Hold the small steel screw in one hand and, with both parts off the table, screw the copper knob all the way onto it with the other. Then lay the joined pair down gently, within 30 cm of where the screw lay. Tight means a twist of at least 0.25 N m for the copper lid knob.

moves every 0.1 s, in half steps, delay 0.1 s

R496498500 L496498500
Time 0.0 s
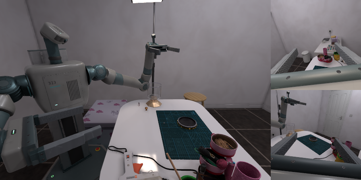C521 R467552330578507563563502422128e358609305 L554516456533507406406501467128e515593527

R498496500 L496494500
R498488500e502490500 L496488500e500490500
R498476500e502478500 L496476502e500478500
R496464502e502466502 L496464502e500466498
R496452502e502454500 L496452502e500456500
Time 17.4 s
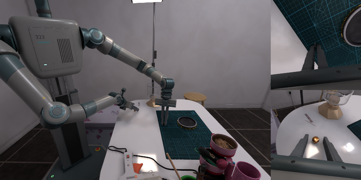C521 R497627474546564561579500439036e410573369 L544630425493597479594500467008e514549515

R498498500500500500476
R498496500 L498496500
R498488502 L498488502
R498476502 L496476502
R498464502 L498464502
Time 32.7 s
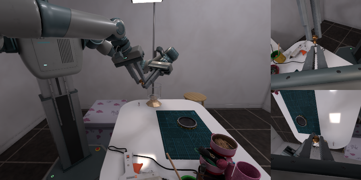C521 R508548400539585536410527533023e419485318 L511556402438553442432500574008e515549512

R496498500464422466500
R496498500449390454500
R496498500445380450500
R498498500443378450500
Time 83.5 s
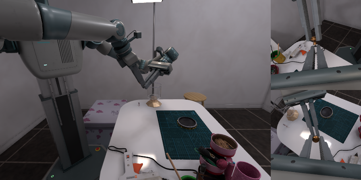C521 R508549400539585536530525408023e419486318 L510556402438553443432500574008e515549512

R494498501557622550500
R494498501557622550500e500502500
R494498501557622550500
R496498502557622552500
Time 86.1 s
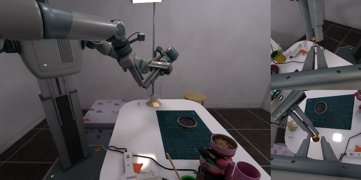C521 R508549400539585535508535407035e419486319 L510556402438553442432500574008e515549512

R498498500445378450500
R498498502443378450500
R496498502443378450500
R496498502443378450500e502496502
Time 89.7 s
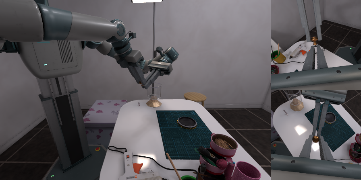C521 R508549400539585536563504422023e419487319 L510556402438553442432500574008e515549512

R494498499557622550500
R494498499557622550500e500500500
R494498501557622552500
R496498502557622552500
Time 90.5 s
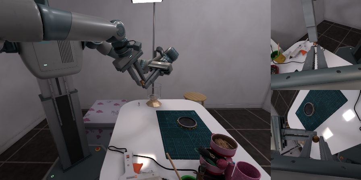C521 R508549400539585536427552457023e419487318 L510556402437553443432500574008e515549512

R494498501553616548500
R496498502538582534500e502496502
R496498502520544518500
hold
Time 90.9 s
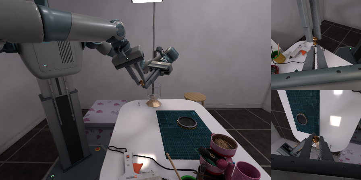C521 R508549400540585535409531527023e419487318 L510556402437553443432500574008e515549512

R496498502502504502500
hold
hold
hold
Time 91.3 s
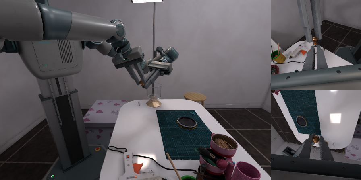C521 R508549400540585535410528534023e419486318 L510556402437553442432500574008e515549512

R496498502482460484512
R496498502463420468500
R496498500448388456500
R496498500445380452500
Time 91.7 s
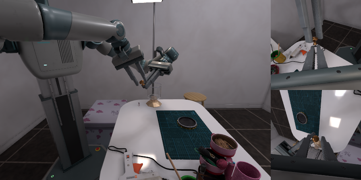C521 R508549400539585535408540506035e419486319 L511556402438553442432500573008e515549512

R496498500445378450500
R496498500443378450500
R496498500443378448500
R498496500443378448500
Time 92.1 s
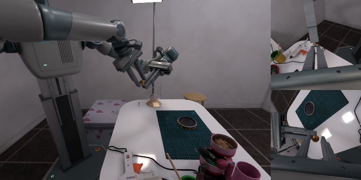C521 R508549400539585535444552435035e419487318 L511556402438553442432500573008e515549512

R498498502443378450500e502496502
R498498500443378450500
R496498502443378450500
R496498500443376450500
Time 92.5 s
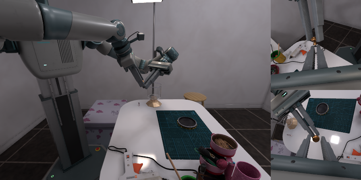C521 R508549400539585535517531406035e419486319 L510556402438553442432500574008e515549512

R496496500443376450500
R496498500443376450500
R498498500445378450500
R498498502445378450500e500500500
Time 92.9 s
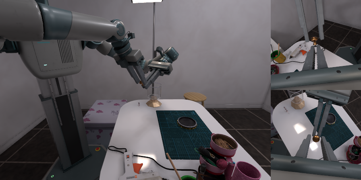C521 R508549400539585535579489439035e419486319 L510556402438553442432500574008e515549512

R498498500445378450500
R496498500443378450500
R496498502443378448500
R496498502443376448500
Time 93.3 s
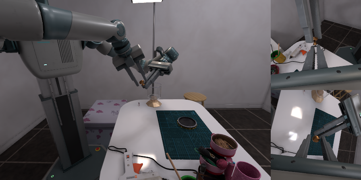C521 R508549400539585536588455512035e419486319 L510556402438553442432500574008e515549512

R496498502443376450500
R496498500443378450500
R498498500443378450500e504494504
R498498500443378450500
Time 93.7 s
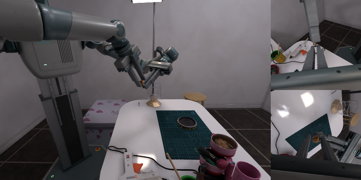C521 R508549400539585536540450577035e419486319 L510556402438553442432500574008e515549512

R498496500443378450500
R496496502447384452500
R496498500462416466500
R496498500
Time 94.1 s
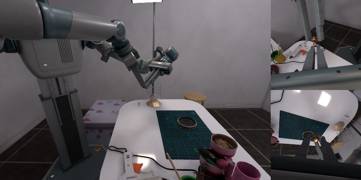C521 R508549400539585536467477591035e419485319 L510556402438553442432500574008e515549512

R496498500493484493500
hold
hold
hold
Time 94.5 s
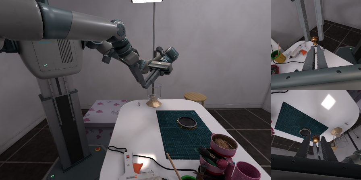C521 R508549400539585536455484588035e419486319 L510556402438553442432500574008e515549512

R496498500518540516465
R498498500537580532500
R498498502551612546500
R498498502555620548500e500500500
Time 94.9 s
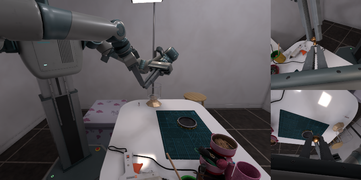C521 R508549400539585536481469593023e419486319 L511556402438553442432500574008e515549512

R496498500555622550500
R496498500557622550500
R496498500557622550500
R496500500557624550500
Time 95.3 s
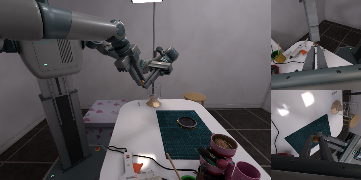C521 R508549400539585536553447566023e419486319 L510556402438553442432500574008e515549512

R496500500555624552500
R496498500557622552500e502498502
R496498500557622552500
R496498500557622550500
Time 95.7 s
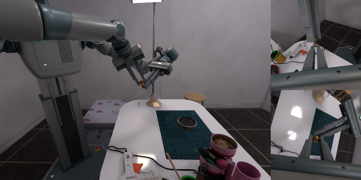C521 R508549400539585536591460496023e419486319 L510556402438553442432500574008e515549512

R496498500555622550500
R496500500555622552500
R496500500557622552500
R496500502557622552500
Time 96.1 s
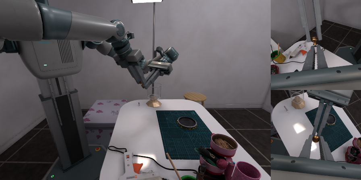C521 R508549400539585536569498428023e419486318 L510556402438553443432500574008e515549512

R496498502557622550500
R494498501557622550500
R494498501557624550500e500500500
R496498502557622552500
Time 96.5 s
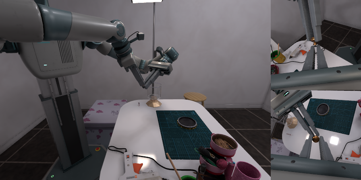C521 R508549400539585536502538408023e419487318 L510556402438553443432500574008e515549512

R496498502557622552500
R496498502557622552500
R496498502557622550500
R496498502557622550500e500502500
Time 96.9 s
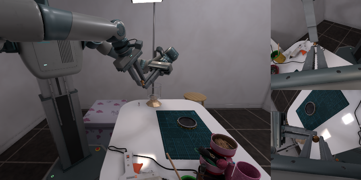C521 R508549400539585535433553448023e419487319 L510556402438553443432500574008e515549512

R496498502557622550500
R496498502555616548500
R496498502538584534500
hold
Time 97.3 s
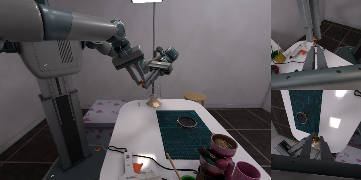C521 R508549400539585535408534521023e419487319 L510556402438553443432500574008e515549512

R496498502507516507500
hold
hold
hold
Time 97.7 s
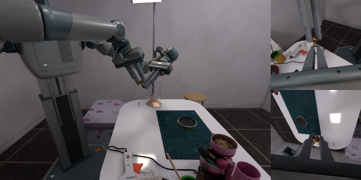C521 R508549400539585535410527534023e419487319 L510556402438553443432500574008e515549512

R496498502482460484512
R496498502463420468500
R496498500449388454500
R498498500445380450500
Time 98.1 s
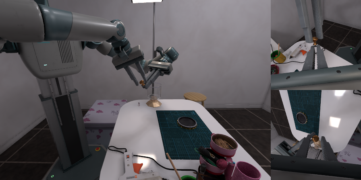C521 R508549400539585535408539506035e419487319 L511556402438553442432500573008e515549512

R498498500445378450500e500500500
R498498500443378450500
R496498500443378450500
R496498500443378448500
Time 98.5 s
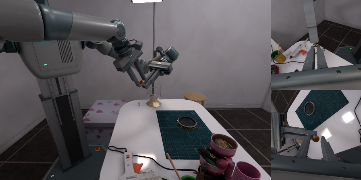C521 R508549400539585535444552435035e419487319 L511556402438553442432500573008e515549512

R496498500443376448500
R496498500443376448500
R496498500443376450500
R498498500443378450500e502496502
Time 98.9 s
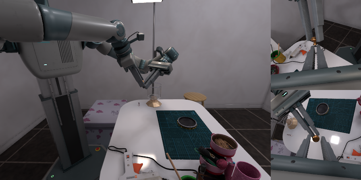C521 R508549400539585535518531407035e419487318 L510556402438553442432500573008e515549512

R498498502443378450500
R498498502443378450500
R496496502443378450500
R496496500445378450500
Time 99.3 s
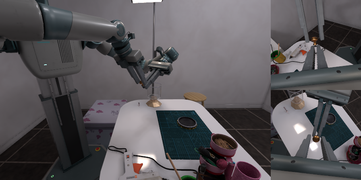C521 R508549400539585535579489439035e419486319 L510556402438553442432500574008e515549512

R496496500445378450500
R496498500443378450500
R498498500443378450500
R498498500443376450500e502498502
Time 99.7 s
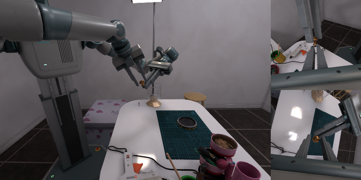C521 R508549400539585535588454512035e419486319 L510556402438553442432500574008e515549512

R498498502443376450500
R496498500443376450500
R496498502443378450500
R496498500443378450500
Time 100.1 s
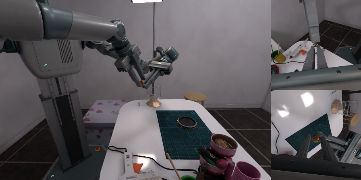C521 R508549400539585536540450577035e419486319 L511556402438553442432500574008e515549512

R496498500443378448500
R496498500447384452500
R496498500462416466500e502498502
hold
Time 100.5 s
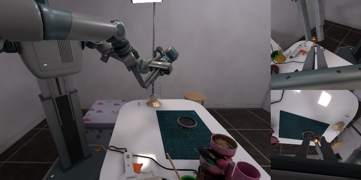C521 R508549400539585536467477592035e419486318 L510556402438553442432500574008e515549512

R498498502493484493500
hold
hold
hold
R496498500518540516465
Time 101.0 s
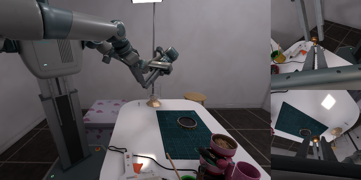C521 R508549400539585536455484588035e419486319 L511556402438553442432500574008e515549512

R496498500537580532500
R496498500551612546500
R496498500555620550500
R496498500557622550500e500500500
